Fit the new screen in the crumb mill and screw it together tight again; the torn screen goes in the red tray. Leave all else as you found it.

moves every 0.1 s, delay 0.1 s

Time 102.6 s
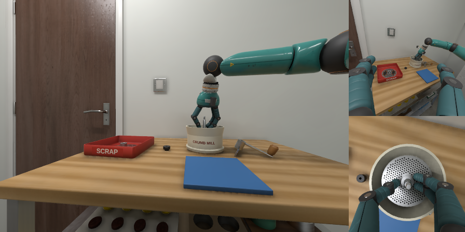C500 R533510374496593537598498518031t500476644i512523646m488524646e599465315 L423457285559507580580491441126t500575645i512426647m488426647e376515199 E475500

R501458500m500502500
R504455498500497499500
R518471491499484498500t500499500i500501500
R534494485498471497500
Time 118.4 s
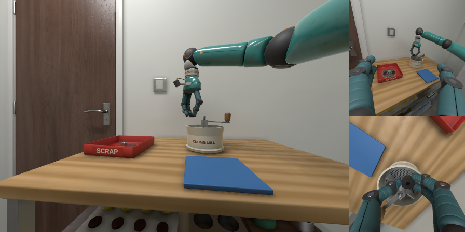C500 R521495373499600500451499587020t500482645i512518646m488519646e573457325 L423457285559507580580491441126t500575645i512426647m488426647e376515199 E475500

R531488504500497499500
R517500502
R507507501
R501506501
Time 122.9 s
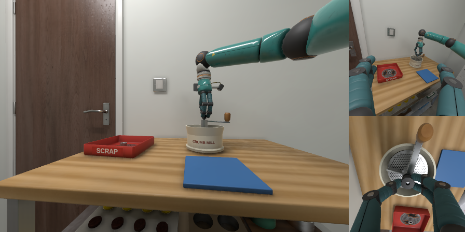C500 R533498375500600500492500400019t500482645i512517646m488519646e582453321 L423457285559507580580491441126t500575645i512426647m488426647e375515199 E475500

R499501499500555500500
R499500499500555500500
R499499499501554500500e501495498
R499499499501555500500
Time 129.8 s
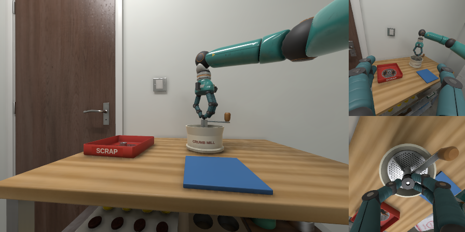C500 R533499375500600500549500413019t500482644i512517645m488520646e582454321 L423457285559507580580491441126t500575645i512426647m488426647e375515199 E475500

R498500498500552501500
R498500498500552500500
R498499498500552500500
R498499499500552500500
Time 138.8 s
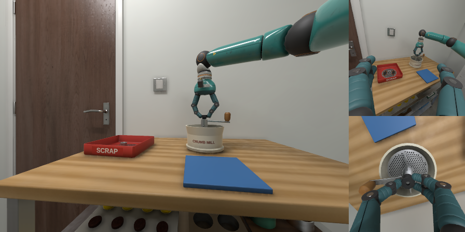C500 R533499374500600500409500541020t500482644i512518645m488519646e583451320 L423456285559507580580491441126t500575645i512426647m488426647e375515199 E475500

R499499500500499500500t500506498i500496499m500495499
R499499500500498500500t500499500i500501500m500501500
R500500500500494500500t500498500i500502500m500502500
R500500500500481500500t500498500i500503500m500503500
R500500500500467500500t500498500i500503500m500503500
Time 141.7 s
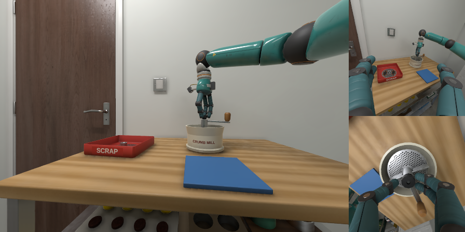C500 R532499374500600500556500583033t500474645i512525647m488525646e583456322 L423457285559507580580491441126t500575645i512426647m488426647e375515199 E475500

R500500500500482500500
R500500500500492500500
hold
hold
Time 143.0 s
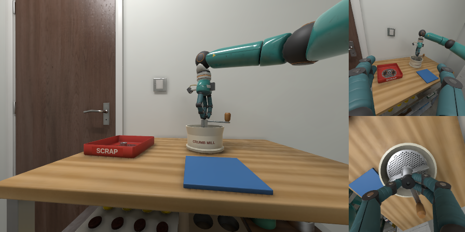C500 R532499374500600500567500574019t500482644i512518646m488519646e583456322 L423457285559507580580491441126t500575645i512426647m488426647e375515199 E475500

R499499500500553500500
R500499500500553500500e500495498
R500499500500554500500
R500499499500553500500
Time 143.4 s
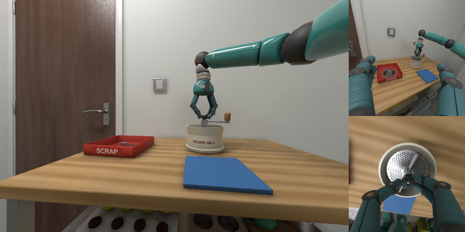C500 R532499374500600500600500506019t500482644i512518646m488519646e582456322 L423457285559507580580491441126t500575645i512426647m488426647e375515199 E475500

R500499499500553501500
R500499499500553501500
R500499499500553500500
R500499499500553500500
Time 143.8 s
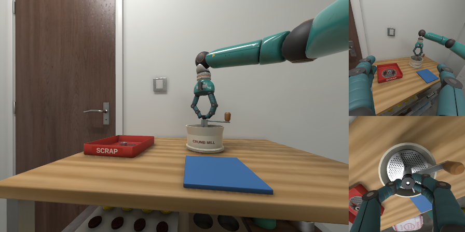C500 R532499375500600500575500434019t500482644i512518646m488519646e582455321 L423457285559507580580491441126t500575645i512426647m488426647e375515199 E475500

R500499499501553500500e501494498
R500499499501554500500
R499499499500553500500
R499499499500553501500
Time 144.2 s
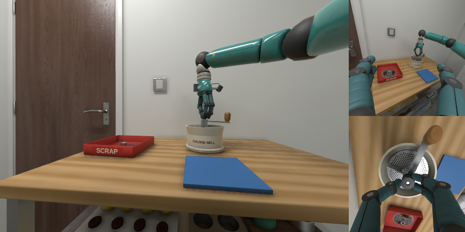C500 R533499375500600501506501400019t500482644i512518646m488519646e582453321 L423457285559507580580491441126t500575645i512426647m488426647e375515199 E475500

R499499498500553500500
R499499498500553500500
R499499499500553500500
R499499499501553500500
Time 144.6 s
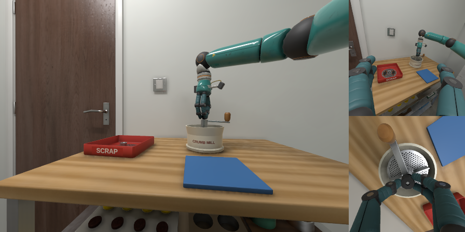C500 R533499375500600500433500426019t500481644i512517646m488518646e582453321 L423457285559507580580491441126t500575645i512426647m488426647e375515199 E475500

R499499498501553500500e501494498
R499499498501553501500
R499499499500552501500
R499499499500542500500
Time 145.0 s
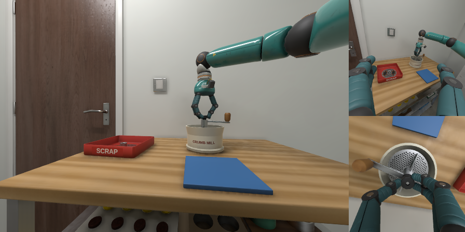C500 R533500374500600500400500495019t500481644i512517646m488518646e583452320 L423457285559507580580491441126t500575645i512426647m488426647e375515199 E475500

R499499499500531500500
R499499499500517500500
R499499499500506500500
hold
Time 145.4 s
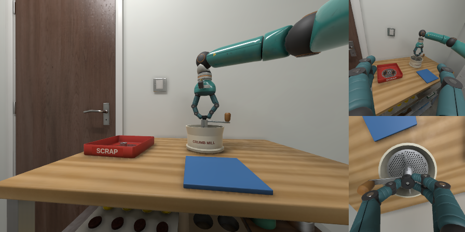C500 R533500374500600500409500541019t500482644i512517646m488519646e583452320 L423457285559507580580491441126t500575645i512426647m488426647e375515199 E475500

hold
Rt500512495i500490497m500490497
R499499500500499500500t500501500i500499500m500499500
R500499500500497500500t500499500i500501500m500501500
R500499499500494500500t500498500i500503500m500503500
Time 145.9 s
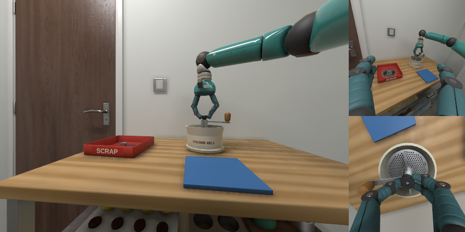C500 R533500374500600500409500541022t500480645i512518646m488519646e583452320 L423457285559507580580491441126t500575645i512426647m488426647e375515199 E475500

R500500500500481500500t500497500i500504500m500504500
R500500501500466500500
R500500501500455500500
R500500501500449500500
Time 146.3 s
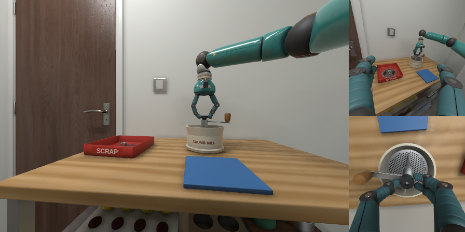C500 R533499374500600500400500506029t500477645i512522646m488523647e583452320 L423457285559507580580491441126t500575645i512426647m488426647e376515199 E475500

R500500501500446500500e500501500
R500501501500446499500t500499500i500502500m500501500
R500500501500446499500
R499500501499445500500t500499500m500501500
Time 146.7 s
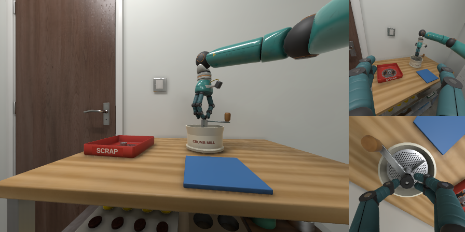C500 R533499375500600501425500433030t500476645i512523646m488524647e583453321 L423457285559507580580491441126t500575645i512426647m488426647e375515199 E475500

R499500500499445500500t500499500i500501500
R499500500500445500500t500499500i500501500m500501500e499498500
R499500500500446500500t500499500
R499499500500445500500
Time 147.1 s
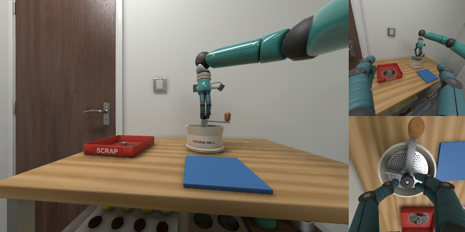C500 R533499375500600500497500400033t500475645i512524646m488525647e582453321 L423457285559507580580491441126t500575645i512426647m488426647e375515199 E475500

R499500499500446500500
R499500499500446500500
R500500500500445500500
R500501500500446500500
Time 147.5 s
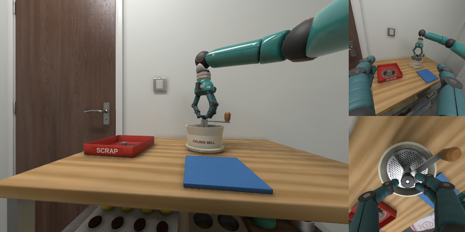C500 R532499375500600500570500429033t500474645i512525646m488525647e582454321 L423456285559507580580491441126t500575645i512426647m488426647e375515199 E475500

R499500499500445500500
R499500499500445500500e500499500
R500500499500446500500
R500500499500445500500
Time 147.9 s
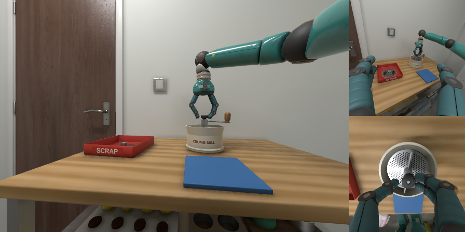C500 R532499374500600500600500502033t500474645i512525646m488525647e582455322 L423456285559507580580491441126t500575645i512426647m488426647e375515199 E475500

R501500499499446500500
R501500499499448499500
R500500500500456500500
R500500500500468500500
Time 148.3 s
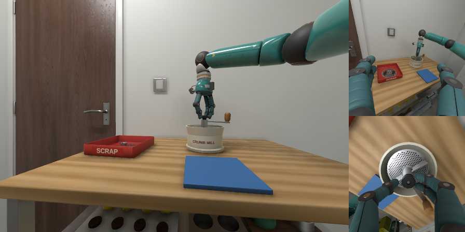C500 R532499374500600500570500571033t500474645i512525646m488525647e583456322 L423457285559507580580491441126t500575645i512426647m488426647e375515199 E475500

R501500500500482500500
R500500500500493500500
hold
hold
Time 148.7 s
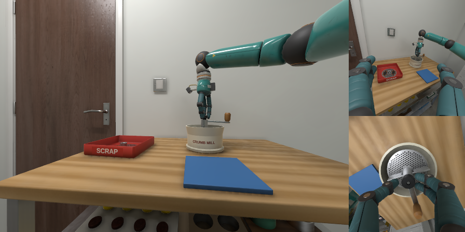C500 R532499374500600500552500585033t500474645i512525646m488525647e583457322 L423457285559507580580491441126t500575645i512426647m488426647e375515199 E475500

R500500500500500500500
hold
Rt500503500i500496500m500496500
Rt500508500i500493500m500493500
Rt500509497i500493498m500492498
Rt500521491i500484494m500483494
Rt500530483i500475489m500474488
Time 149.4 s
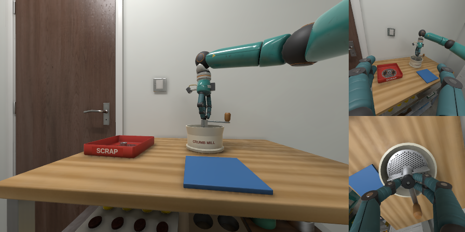C500 R532499374500600500552500586023t500481644i512520646m488521646e583457322 L423457285559507580580491441126t500575645i512426647m488426647e375515199 E475500

Rt500532481i500473488m500472487
R500499499500502500500t500532481i500473488m500471487
R500499499500511500500
R499498500500523500500
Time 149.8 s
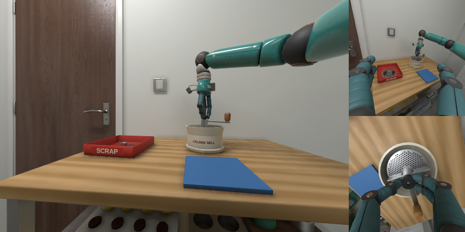C500 R532500374500600500554500584019t500483643i512518645m488519646e583457322 L423457285559507580580491441126t500575645i512426647m488426647e375515199 E475500

R499498500500536500500e499496499
R499498500500546500500
R499498500500551501500
R500498500501551500500
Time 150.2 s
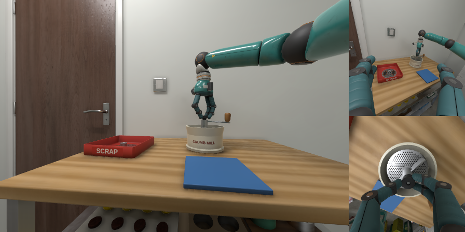C500 R532500374500600500591500541019t500483643i512518645m488519646e582456322 L423457285559507580580491441126t500575645i512426647m488426647e375515199 E475500

R500498500501552500500
R500498500500552500500e499496499
R500498499500552501500
R500498499500552500500
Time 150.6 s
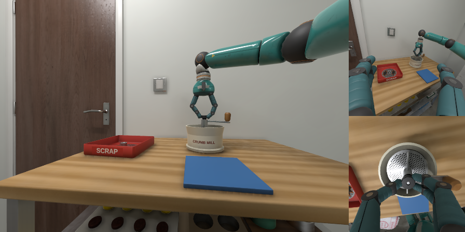C500 R532500375500600500594500466019t500483643i512518645m488519646e582455322 L423457285559507580580491441126t500575645i512426647m488426647e375515199 E475500

R500498499500552500500
R500498499500552500500
R500498499501552500500
R500498498501551500500e502496498
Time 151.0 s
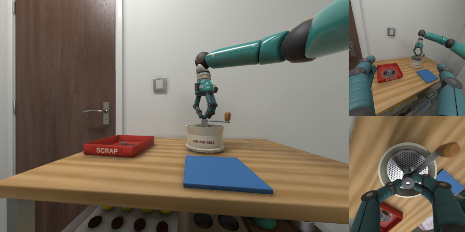C500 R532499375500600500544500410019t500482643i512518645m488519646e582455321 L423456285559507580580491441126t500575645i512426647m488426647e375515199 E475500

R500498498501551500500
R500498498500552501500
R500498498500552501500
R500498498500551500500e501496498
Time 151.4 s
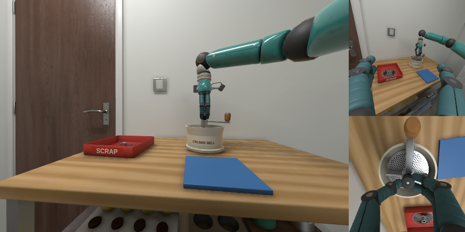C500 R533500375500600500469500405019t500482643i512518645m488519646e583454321 L423457285559507580580491441126t500575645i512426647m488426647e375515199 E475500

R499498498500547500500
R499498498500542500500
R499498498501536500500
R499498498501532500500
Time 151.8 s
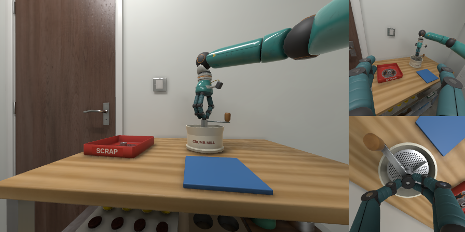C500 R533500375500600500417500444019t500482643i512518645m488519646e583453321 L423457285559507580580491441126t500575645i512426647m488426647e375515199 E475500

R498498499500527500500
R498498500500523500500
R498498500500520500500
R499498500501518500500
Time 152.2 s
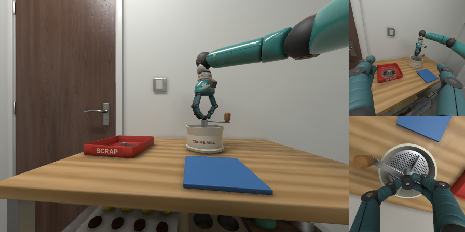C500 R533500374500600500402500478018t500482643i512516645m488519646e583453321 L423457285559507580580491441126t500575645i512426647m488426647e375515199 E475500

R499498500501515500500
R499498501500512500500e499494498
R499498501500507500500t500532482i500478489m500470486
hold
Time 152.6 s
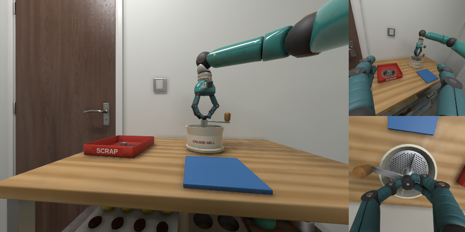C500 R533500374500600500400500497018t500482643i512515645m488520646e583452320 L423457285559507580580491441126t500575645i512426647m488426647e375515199 E475500

hold
R499499502t500525488i500483493m500477490
Rt500509497i500494498m500492498
R499499502500500500500t500499500i500501500m500501500
R499500502t500498500i500502500m500502500
Rt500498500i500503500m500503500
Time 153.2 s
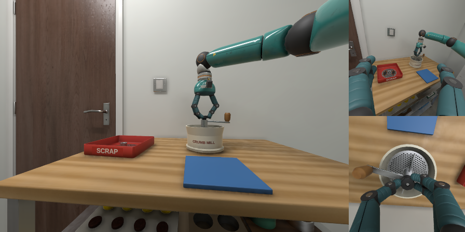C500 R533499374500600499400500497022t500480644i512516645m488521646e583451320 L423457285559507580580491441126t500575645i512426647m488426647e375515200 E475500

R500501501501499500500t500498500i500502500m500503500
Rt500499499i500502499
hold
hold
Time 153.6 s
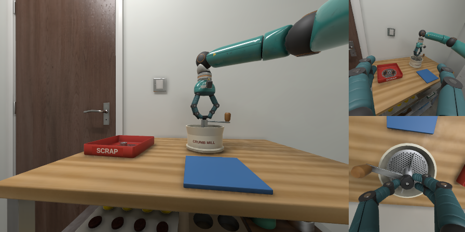C500 R533500374500600500400500497027t500477643i512519645m488524646e583451320 L423457285559507580580491441126t500575645i512426647m488426647e375515199 E475500

R500500500
R500499500t500495501i500507501m500504500
R500494500t500485502i500516502m500513500
R500487500t500480502i500521502m500518500
R503476498501500500500i500517501
R508467496504500501500
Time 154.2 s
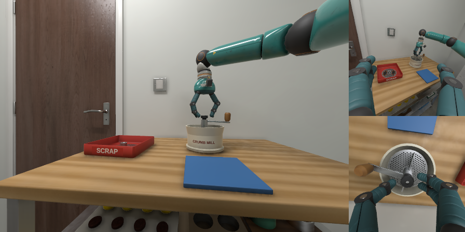C500 R533497374500600500400500497052t500465645i512533647m488535647e583450320 L423457285559507580580491441126t500575645i512426647m488426647e375515199 E475500

R517466490509500502500
R525471485514500502500t500498500
R529475483516500503500
R529479483516500503500
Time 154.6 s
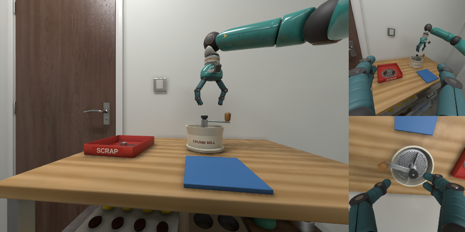C500 R540484370498599513400498497069t500457645i512542647m488543646e593446314 L423457285559507580580491441126t500575645i512426647m488426647e376515199 E475500

R528481483515500503500
R526483485514500502500
R520488488511500502500
R512493492507500501500
